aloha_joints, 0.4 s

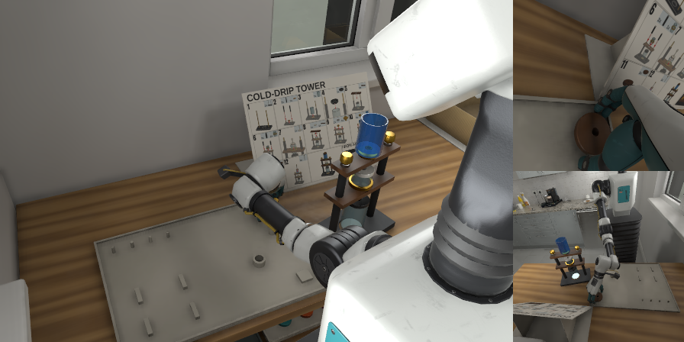R joints 41 -3 46 -31 -60 51, 643 -261 26, -1 0 -100, 76 -65 -1, 67, tips 15 6 124, 24 88 125, 7 88 125, -10 40 66, -21 40 59. Torso joints 372. Base. Camera -101 271 825, 66 -45 -60, -54 -84 4
[0.711, -0.058, 0.806, -0.536, -1.048, 0.894, 0.70, 0.015, 0.006, 0.124, 0.024, 0.088, 0.125, 0.007, 0.088, 0.125, -0.010, 0.040, 0.066, -0.021, 0.040, 0.059, 0.372, 0.000, 0.000, 0.000]

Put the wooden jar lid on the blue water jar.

[0.712, -0.059, 0.804, -0.536, -1.047, 0.895, 0.61, 0.015, 0.010, 0.125, 0.024, 0.084, 0.125, 0.007, 0.084, 0.125, -0.010, 0.040, 0.066, -0.022, 0.040, 0.058, 0.372, 0.000, 0.000, 0.000]
